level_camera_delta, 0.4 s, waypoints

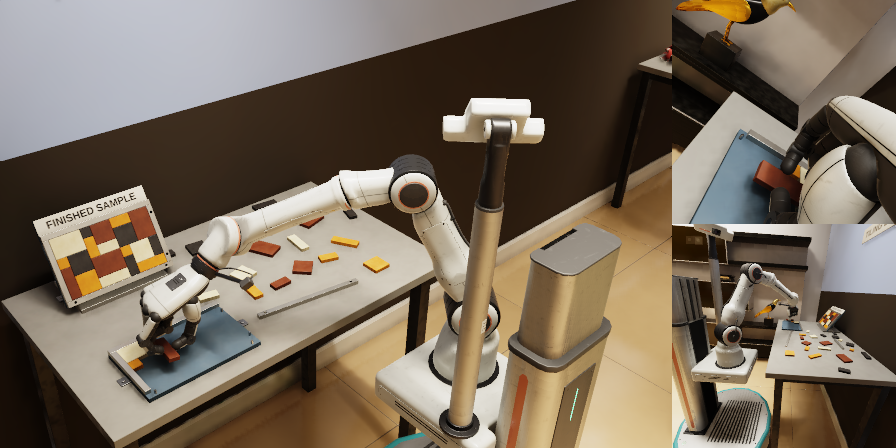R -357 1087 1249, -18 98 -12, -78 -22 -59, 9, tips 24 44 155, 26 84 157, 9 64 89, -14 61 79, -31 59 72. Base. Camera 1982, 1 52 86, 100 -2 0

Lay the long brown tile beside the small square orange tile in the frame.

R481503451498491502491t502512495i502490496m500499500r500500500l501499501 B500500500
